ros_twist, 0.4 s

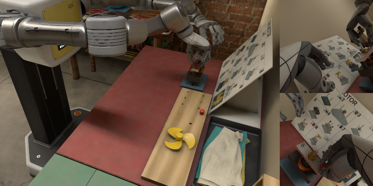R 660 123 129, 0 0 -100, 94 34 0, 8, tips 17 39 134, 26 63 135, 6 63 135, -11 47 60. L 690 325 119, 45 -58 -69, -54 43 -72, 39, tips 14 -23 134, 25 -79 136, 7 -79 135, -11 -80 132. Base. Camera 785 -778 677, -30 72 -63, 92 39 1

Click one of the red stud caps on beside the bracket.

right_twist: {linear: {x: 0.002, y: 0.000, z: -0.004}, angular: {x: 0.00, y: 0.00, z: 0.00}}
right_gripper: {position: 0.000}
right_thumb: {thumb_x: 0.000, thumb_y: 0.002, thumb_z: -0.001}
right_index: {index_x: 0.000, index_y: 0.000, index_z: 0.000}
right_middle: {middle_x: 0.000, middle_y: 0.000, middle_z: 0.000}
right_ring: {ring_x: 0.000, ring_y: 0.000, ring_z: 0.000}
left_twist: {linear: {x: 0.000, y: 0.000, z: 0.000}, angular: {x: 0.00, y: 0.00, z: 0.00}}
left_gripper: {position: 0.039}
left_thumb: {thumb_x: 0.000, thumb_y: 0.000, thumb_z: 0.000}
left_index: {index_x: 0.000, index_y: 0.000, index_z: 0.000}
left_middle: {middle_x: 0.000, middle_y: 0.000, middle_z: 0.000}
left_ring: {ring_x: 0.000, ring_y: 0.000, ring_z: 0.000}
cmd_vel: {linear: {x: 0.000, y: 0.000}, angular: {z: 0.000}}
